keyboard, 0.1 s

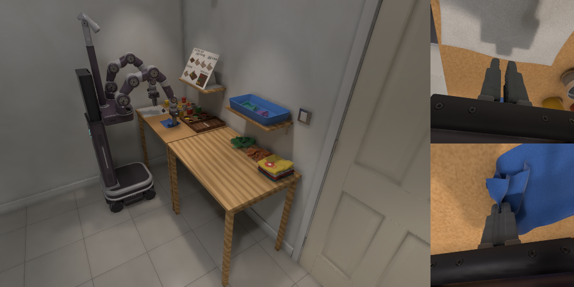R -338 910 1911, 0 100 1, -54 -1 84, 2. L -564 851 2186, 4 100 -7, 84 0 54, 11. Base. Camera 951, 1 50 86, 100 -2 0

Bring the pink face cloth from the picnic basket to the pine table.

R> a6 r9 w9 x1
